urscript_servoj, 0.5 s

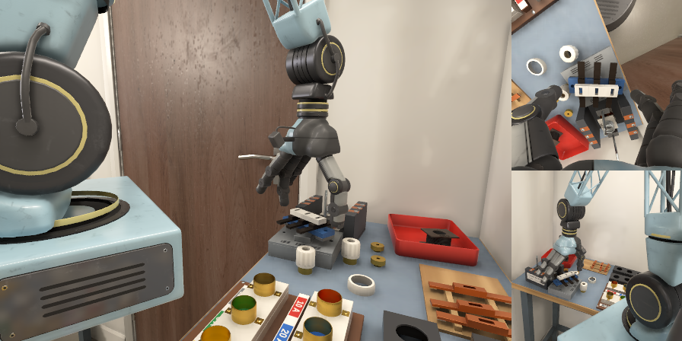R joints 6 11 7 137 -1 32 -89, 476 14 98, 0 2 -100, -3 100 2, 125, tips 0 -75 176, 30 124 157, 0 73 178, -30 122 159. Torso joints 480. Camera 88 -397 264, 53 83 -17, 84 -54 0
servoj([0.0996, 0.1866, 0.1302, 2.3962, -0.0127, 0.5609, -1.5572])
rq_move(46)
set_thumb([0.000, -0.075, 0.176])
set_index([0.030, 0.124, 0.157])
set_middle([0.000, 0.073, 0.178])
set_ring([-0.030, 0.122, 0.159])
set_torso([0.480])

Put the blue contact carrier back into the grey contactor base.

servoj([0.0948, 0.2382, 0.1279, 2.4071, -0.0271, 0.4990, -1.5517])
rq_move(45)
set_thumb([0.000, -0.076, 0.175])
set_middle([0.000, 0.074, 0.178])
set_ring([-0.030, 0.125, 0.156])
